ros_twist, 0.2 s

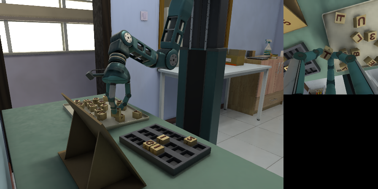R 503 22 83, 1 0 -100, -83 -56 -1, 18, tips 0 -33 153, 8 5 152, -8 5 153. Base. Camera 960 600 332, -69 -68 -27, -70 71 1

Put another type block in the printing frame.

twist: {linear: {x: -0.084, y: 0.235, z: 0.003}, angular: {x: 0.02, y: 0.00, z: 1.19}}
gripper: {position: 0.003}
thumb: {thumb_x: 0.000, thumb_y: 0.000, thumb_z: 0.000}
index: {index_x: 0.000, index_y: 0.000, index_z: 0.000}
middle: {middle_x: 0.000, middle_y: 0.000, middle_z: 0.000}
cmd_vel: {linear: {x: 0.000, y: 0.000}, angular: {z: 0.00}}
